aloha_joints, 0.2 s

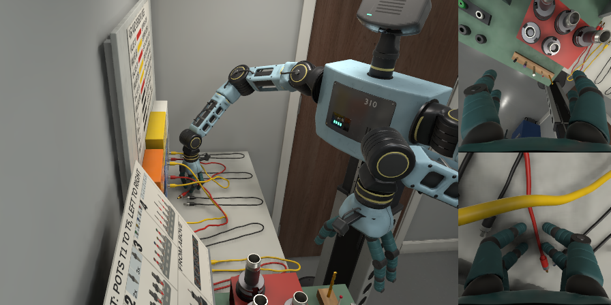R joints 30 77 -71 79 84 -50 -91, 345 -514 815, -3 0 -100, -7 100 0, 23, tips 19 -20 131, 19 19 131, -19 19 131, -19 -19 131. L joints 80 56 -63 102 -92 109 -46, 471 270 1175, 0 0 -100, 0 -100 0, 112, tips 19 66 131, 19 -66 131, -19 -66 131, -19 66 131. Torso joints 825. Base. Camera 952 484 1646, -54 -68 -49, -80 60 5
[1.401, 0.981, -1.102, 1.777, -1.599, 1.909, -0.801, 1.00, 0.019, 0.066, 0.131, 0.019, -0.066, 0.131, -0.019, -0.066, 0.131, -0.019, 0.066, 0.131, 0.518, 1.338, -1.237, 1.384, 1.468, -0.871, -1.594, 0.20, 0.019, -0.020, 0.131, 0.019, 0.019, 0.131, -0.019, 0.019, 0.131, -0.019, -0.019, 0.131, 0.825, 0.000, 0.000, 0.000]

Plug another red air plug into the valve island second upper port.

[1.402, 0.981, -1.102, 1.777, -1.598, 1.910, -0.801, 1.00, 0.019, 0.066, 0.131, 0.019, -0.066, 0.131, -0.019, -0.066, 0.131, -0.019, 0.066, 0.131, 0.597, 1.297, -1.286, 1.299, 1.511, -0.897, -1.418, 0.21, 0.019, -0.019, 0.131, 0.019, 0.019, 0.131, -0.019, 0.019, 0.131, -0.019, -0.020, 0.131, 0.824, 0.000, 0.000, 0.000]
